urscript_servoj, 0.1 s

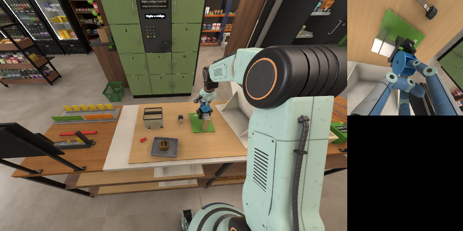R joints 0 27 90 -11 44 5, 590 -37 1056, 24 -13 -96, 97 4 24, 26, tips 0 28 103, 16 5 150, -16 6 150. Torso joints 308. Base. Head -4 48. Camera 49 205 1559, 67 -4 -74, -7 -100 0
servoj([0.0083, 0.4683, 1.5792, -0.1850, 0.7646, 0.0883])
rq_move(209)
set_thumb([0.000, 0.028, 0.103])
set_index([0.016, 0.005, 0.150])
set_middle([-0.016, 0.006, 0.150])
set_torso([0.308])
set_base([0.000, 0.000, 0.0000])
set_head([-0.0667, 0.8333])

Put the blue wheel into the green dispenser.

servoj([0.0087, 0.4528, 1.6230, -0.1987, 0.7102, 0.1048])
rq_move(235)
set_index([0.003, 0.002, 0.145])
set_middle([-0.003, 0.003, 0.145])
